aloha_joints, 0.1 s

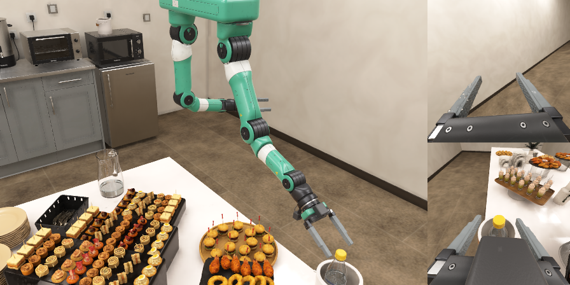R joints 89 22 52 0 -14 3, 10 -770 229, 2 -86 -50, -100 1 -4, 80. L joints 3 -8 85 111 -35 51, 424 91 331, 87 -49 2, -47 -85 -24, 80. Torso joints 471. Base. Camera -746 -1280 994, 47 76 -45, 85 -52 1
[0.050, -0.137, 1.478, 1.945, -0.611, 0.897, 1.00, 1.552, 0.382, 0.910, -0.004, -0.249, 0.056, 1.00, 0.471, 0.000, 0.000, 0.000]

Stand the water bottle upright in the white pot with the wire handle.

[0.051, -0.137, 1.478, 1.945, -0.612, 0.898, 1.00, 1.551, 0.229, 1.269, -0.003, -0.450, 0.056, 1.00, 0.471, 0.000, 0.000, 0.000]
